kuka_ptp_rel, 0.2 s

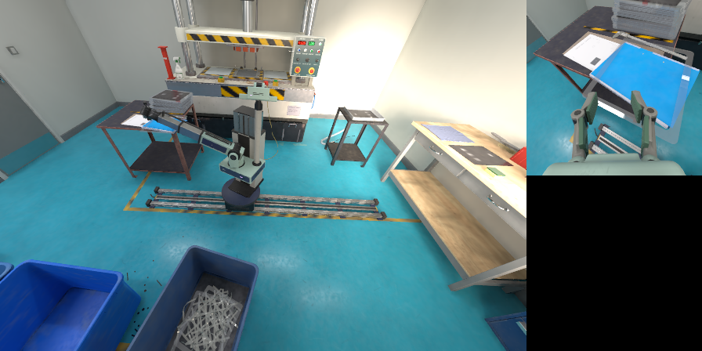R joints 67 113 156 146 -44 -76 -125, 222 -811 979, -43 -72 -54, -83 55 -7, 55. Torso joints 312. Base. Camera 1084 792 1744, -65 -32 -69, -48 88 5

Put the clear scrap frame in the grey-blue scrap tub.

PTP_REL {A1 -1.12, A2 -3.12, A3 -2.2, A4 -2.2, A5 -6.65, A6 -0.41, A7 18.22}
